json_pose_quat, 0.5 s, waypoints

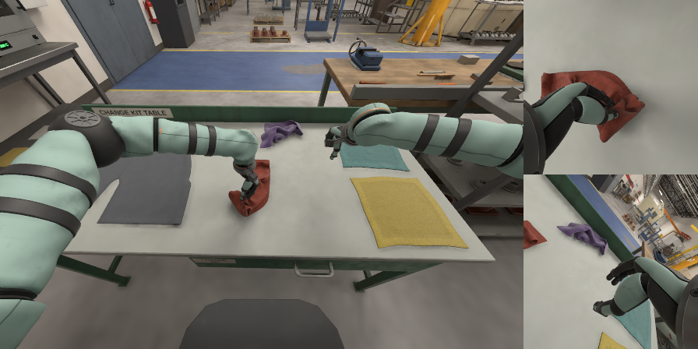R 579 -226 366, 9 0 -100, 100 0 9, 44, tips 12 11 104, 18 68 105, 3 68 105. L 461 66 261, -43 47 -77, -51 58 64, 0, tips 14 -43 103, 18 -54 105, 3 -48 104. Base. Head 0 42. Camera 142 -1 750, 65 0 -76, 0 -100 0
{"right": {"position": [0.579, -0.226, 0.366], "rotation": [0.031, 0.707, 0.706, 0.029], "gripper": 0.044, "thumb": [0.012, 0.011, 0.104], "index": [0.018, 0.068, 0.105], "middle": [0.003, 0.068, 0.105]}, "left": {"position": [0.461, 0.066, 0.261], "rotation": [0.125, 0.335, -0.879, -0.315], "gripper": 0.000, "thumb": [0.014, -0.043, 0.103], "index": [0.018, -0.054, 0.105], "middle": [0.003, -0.048, 0.104]}, "base": [0.000, 0.000, 0.000], "head": [0.001, 0.731]}

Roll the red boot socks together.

{"right": {"middle": [0.003, 0.067, 0.105]}, "left": {"position": [0.475, 0.048, 0.244], "rotation": [0.163, 0.338, -0.836, -0.401], "thumb": [0.018, -0.073, 0.081], "index": [0.017, -0.030, 0.094], "middle": [0.004, -0.039, 0.099]}, "head": [-0.002, 0.731]}
